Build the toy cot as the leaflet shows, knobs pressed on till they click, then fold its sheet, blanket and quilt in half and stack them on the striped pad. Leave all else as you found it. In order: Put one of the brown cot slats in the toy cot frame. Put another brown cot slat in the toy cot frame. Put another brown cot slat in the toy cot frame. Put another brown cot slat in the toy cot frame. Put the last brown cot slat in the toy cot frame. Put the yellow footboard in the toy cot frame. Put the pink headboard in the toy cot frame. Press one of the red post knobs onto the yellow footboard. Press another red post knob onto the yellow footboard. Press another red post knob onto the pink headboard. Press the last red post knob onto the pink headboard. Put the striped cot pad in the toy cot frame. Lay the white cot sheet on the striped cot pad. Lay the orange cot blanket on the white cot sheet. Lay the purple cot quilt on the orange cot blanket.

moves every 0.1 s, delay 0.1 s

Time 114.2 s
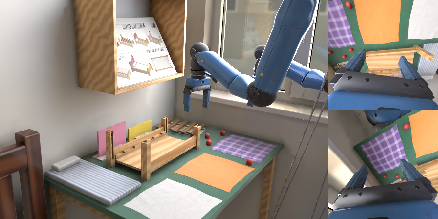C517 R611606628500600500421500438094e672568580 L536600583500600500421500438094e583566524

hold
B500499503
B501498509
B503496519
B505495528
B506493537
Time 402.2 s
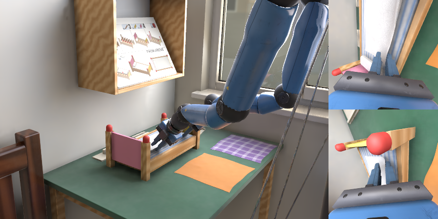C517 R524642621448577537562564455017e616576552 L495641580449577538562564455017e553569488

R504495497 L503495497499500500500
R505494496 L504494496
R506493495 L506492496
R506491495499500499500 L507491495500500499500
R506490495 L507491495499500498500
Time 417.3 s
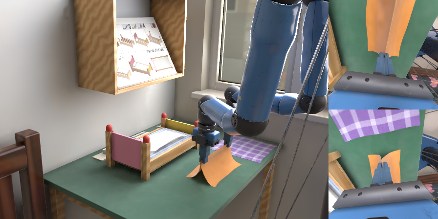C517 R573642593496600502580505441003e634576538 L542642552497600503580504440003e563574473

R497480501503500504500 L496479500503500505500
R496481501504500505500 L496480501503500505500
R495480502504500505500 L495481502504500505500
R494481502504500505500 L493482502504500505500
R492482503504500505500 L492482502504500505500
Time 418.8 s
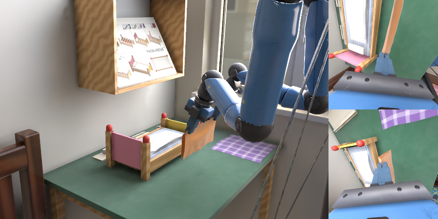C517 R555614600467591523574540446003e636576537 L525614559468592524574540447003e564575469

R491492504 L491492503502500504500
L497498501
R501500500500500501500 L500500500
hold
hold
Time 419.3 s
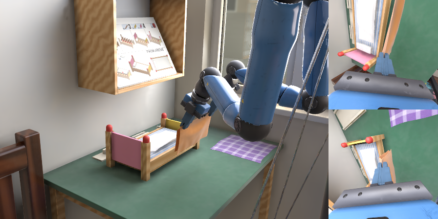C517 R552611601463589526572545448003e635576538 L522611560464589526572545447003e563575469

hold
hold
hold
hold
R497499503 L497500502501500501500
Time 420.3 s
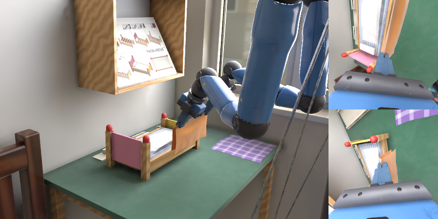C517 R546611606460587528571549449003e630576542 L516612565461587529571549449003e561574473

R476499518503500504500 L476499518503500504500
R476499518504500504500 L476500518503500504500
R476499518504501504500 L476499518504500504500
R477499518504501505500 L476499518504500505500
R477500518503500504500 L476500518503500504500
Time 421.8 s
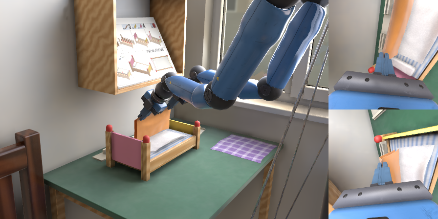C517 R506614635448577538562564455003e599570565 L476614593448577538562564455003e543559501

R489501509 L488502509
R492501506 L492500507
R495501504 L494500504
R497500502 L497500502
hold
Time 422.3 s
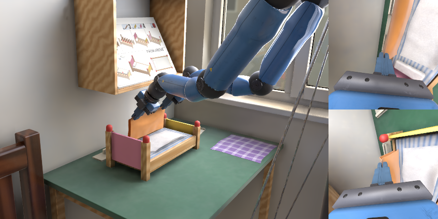C517 R500615639448577538562564455003e595567568 L470616597448577538562564455003e539555506

hold
hold
hold
hold
hold
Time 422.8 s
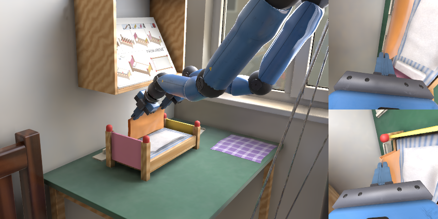C517 R500615638448577538562564455003e595568568 L471616597448577538562564455003e539555506

hold
hold
hold
hold
R502501499 L501501499
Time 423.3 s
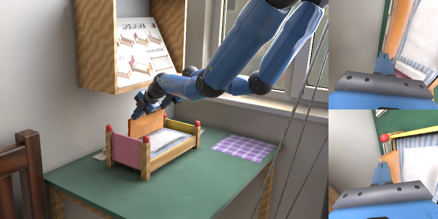C517 R500615638448577538562564455003e595568568 L471616597448577538562564455003e539555506

R503503498 L502503498
R504505497 L504504497
R505505497 L505506496
R506507495 L506507495
R508508494 L507508494
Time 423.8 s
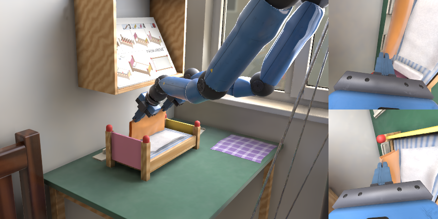C517 R503618637448577538562564455003e597569567 L473618596448577538562564455003e540557504

R509509494 L508509493
R508509494 L509509493
R508509494 L508509494
R508509494 L508510493
R508509494 L508509494
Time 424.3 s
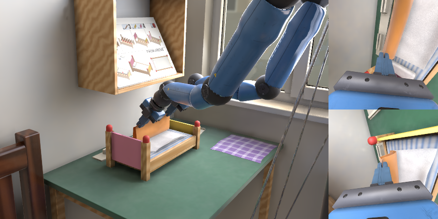C517 R507624633448577538562564455003e601571563 L477624592448577538562564455003e544560501

R509509494 L508508494500500501500
R508508494 L508508494
R508508494 L508509494
R508509493 L508510493
R508509494 L508509493
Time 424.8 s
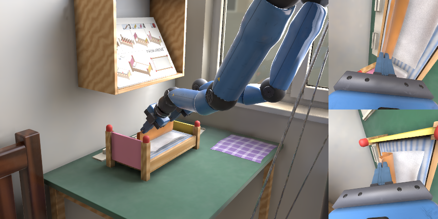C517 R512629630448577538562564455003e606573560 L482629589448576538562565455003e547563497

R508509494 L508509493
R508509494 L508509493
R509509494 L508508494
R509509493 L508509494
R508508494 L508509494
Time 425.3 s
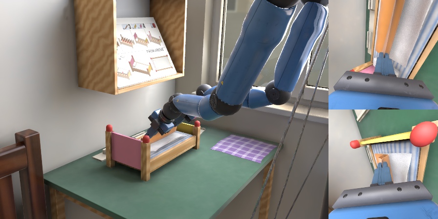C517 R516634627448577538562564455003e610574557 L487634586448576538562565455003e549565494

R508509494 L508508493
R509508493 L509508493
R509507493 L509508493
R509506494 L508506493
R508505494 L507505494
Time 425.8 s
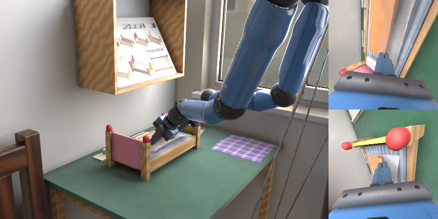C517 R521638623448577538562564455003e614575554 L491638582448576538562565455003e552568490

R506504495 L506504495
R505504496 L505503496
R504503498 L504503497
R503502498 L503502498
hold
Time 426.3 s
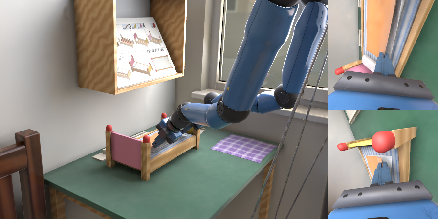C517 R524640621448577538562564455003e616576552 L494640580448576538562565455003e554569488

L500500499
hold
hold
hold
R500499500500500500515 L500500500500500500514
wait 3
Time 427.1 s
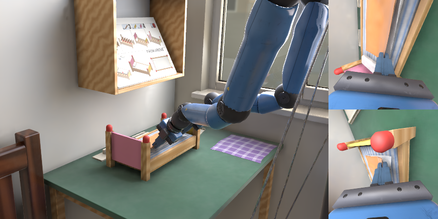C517 R524640621448577538562564455017e616576552 L494641580448576538562565455012e554569488

hold
hold
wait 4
R501499499 L501498499
R503497498 L502496498
R504495497 L504495497499500499500
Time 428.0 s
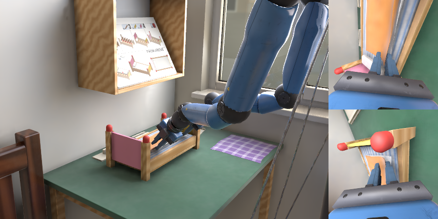C517 R524640621448577538562564455018e617576552 L495640580448576538562565455017e554569487

R504493497 L505494497
R505492496499500499500 L505492496
R506491495 L506492495500500499500
R507491495499500499500 L507491495499500499500
R507492495 L507491495499500499500
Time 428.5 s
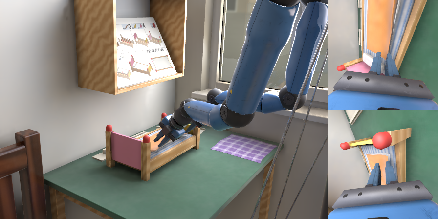C517 R528636619449578537563563454018e620576549 L498636577449578537563563454017e556571483

R506491495500500499500 L507491495
R506492495 L506492495499500499500
R504495497499500499500 L504495497
hold
R499499501500500500500
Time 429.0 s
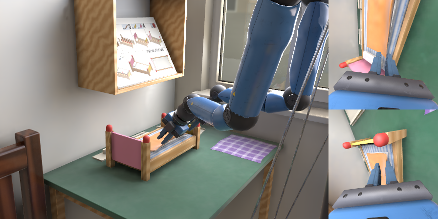C517 R530632617450579536564561454018e623576548 L501632576450579536564561453017e557572481

hold
R500500500
hold
R502499498500501500535 L501499499500500500535
R505497496499502499500 L503497499499502499500
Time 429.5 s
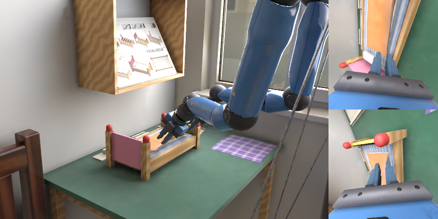C517 R530632617450579536564562453018e623576547 L500632576450579536564561453017e557572481

R510496493498504498500 L505496499498504498500
R514494490497506497500 L506494498497506497500
R517493487496507496500 L508492497496508496500
R520491485495509496500 L510491496495509496500
R522490484494510495500 L511490496495509495500
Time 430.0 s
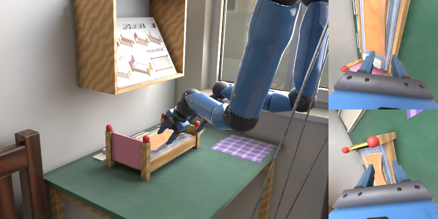C517 R540628610461585536560553440053e628576544 L505628574461585536560553440052e558573479

R523489483494510495500 L512490496494510495500
R522491483494510495500 L511491497494510495500
R522492484494510496500 L511491497495510496500
R520492484495510496500 L511492498494510496500
R519493484495510496500 L510493499494510496500
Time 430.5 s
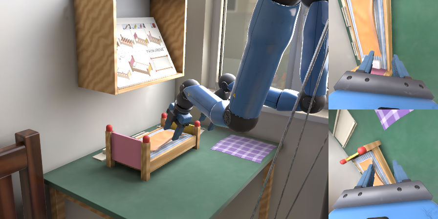C517 R551623602474591534552542426053e634576540 L511624573474591533552542426052e557572479

R517495485494510497500 L509494501495510497500
R516497485494511497500 L510496502495510498500
R514498485494511498500 L510498503494511498500
R512499486494511499500 L509500504494511498500
R511501487495511499500 L508500506495511499500
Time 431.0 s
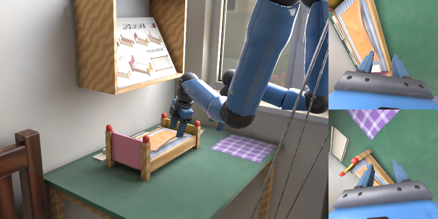C517 R560622594485595528537531412053e638575538 L516622574485595528537531413052e555571484

R511502487495511499500 L508501506495511499500
R511502487494511499500 L508501506494511499500
R510501487494511499500 L508501506495511500500
R510501487495511499500 L508501506495511500500
R510501487495511499500 L509501505495511499500
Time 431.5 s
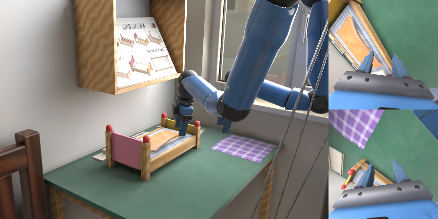C517 R567623586493598520515521403053e641575537 L521623578492598520515521403052e554568491

R510501486495511500500 L508500506495511499500
R510501486494511500500 L508501506494511499500
R510501487494511499500 L508501506495511499500
R510502487495511499500 L508501505495511499500
R510502486495511499500 L508501505495511500500
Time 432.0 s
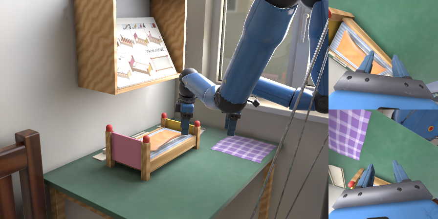C517 R572623579497599512496512401053e644574535 L525623581497599512497511401052e552564499

R510501486494511499500 L508500506495511500500
R509500487495510500500 L508501505495510499500
R509501488495509500500 L507501505495509499500
R508501490496508499500 L506500505496509500500
R505500492497507499500 L504500503497507500500
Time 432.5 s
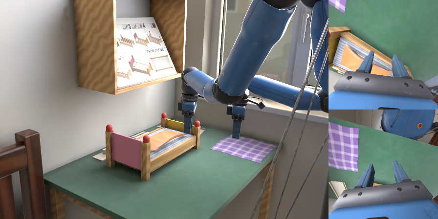C517 R577624573500600503477503403053e647573533 L529624584499600503477502403052e552559506

R504500494497505500500 L503500502498505499500
R503501495498503500500 L503500502498504500500
R502500497499502500500 L502500502499502500500
L501500500
hold
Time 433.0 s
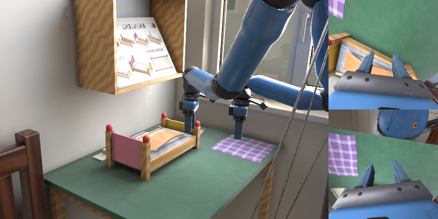C517 R579624571500600500472500404053e649573533 L530624585500600500472500404052e552557509

hold
R500500500 B500499499
B503492491
B508480477
B513467462
B516456450
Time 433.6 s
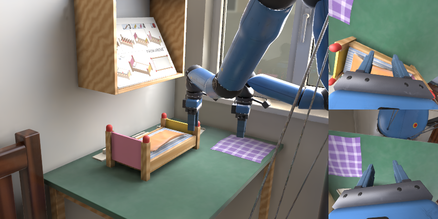C517 R586624580500600501465501406053e653573539 L538624597500600501465501406052e555557521

B518449442
B518446439
B518449441
B515456449
B512466460
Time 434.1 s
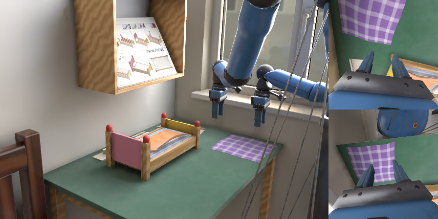C517 R619625616500600499444499417053e672573557 L577625645500600499444499417052e572557562

B508479474
hold
hold
hold
hold
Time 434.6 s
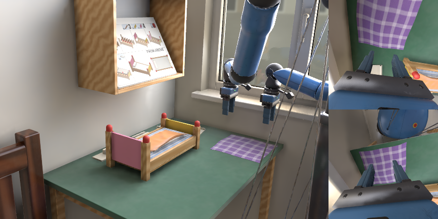C517 R622624619500600500442500419053e676573560 L581624648500600500442500419052e577557569

hold
hold
B500500500
R500504500e500505500 L500504500e500505500
R498511498e500512500 L498511498e500512500
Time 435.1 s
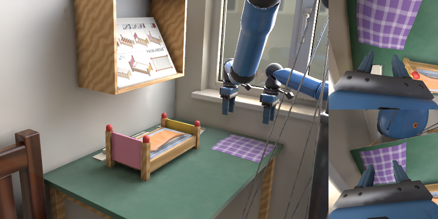C517 R623625619500600500442500419053e676574560 L582625649500600500442500419052e577558569

R499518498e500518500 L498518498e500518500
R500523500e500520500 L500523500e500520500
R501525501e500520500 L501525501e500520501
R501523501e500520500 L501523501e500519501
R500520500e500520500 L500520500e500520500
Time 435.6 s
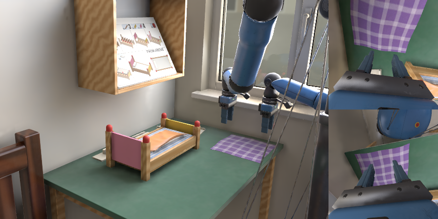C517 R623639619500600500442500419053e676584560 L581639648500600500442500419052e577568569

R499518499e500520500 L500518499e500520500
R499518499e500520500 L500519499e500520500
R500519500e500520500 L500519500e500520500
R500520501e500520500 L500519500e500520500
R500519500e500520500 L500518500e500520500
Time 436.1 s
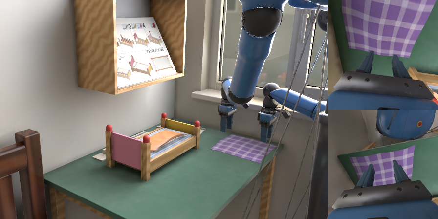C517 R622649619500600500442500419053e676595560 L581648648500600500442500419052e577579569

R500514500e500520500 L500515500e500520499
R500507500e500514500 L500507500e500514499
R500501500
hold
hold
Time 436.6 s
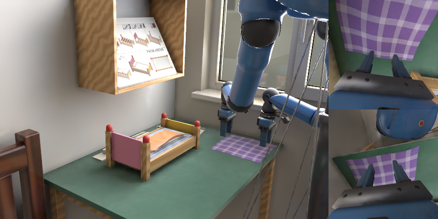C517 R622652619500600500442500419053e676601560 L581652648500600500442500419052e577585569

hold
R500506501 L500506501
R500511502 L500512502
R500513502 L499513503
R500512502 L499512503
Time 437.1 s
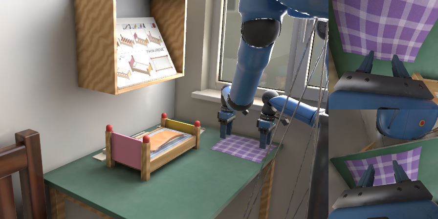C517 R622657619500600500442500419053e676601560 L581657649500600500442500419052e577584570

R499511502 L500511502
R499510502 L500510502
R500509501 L500508502
R500507501 L500506502
R500505501 L500505501
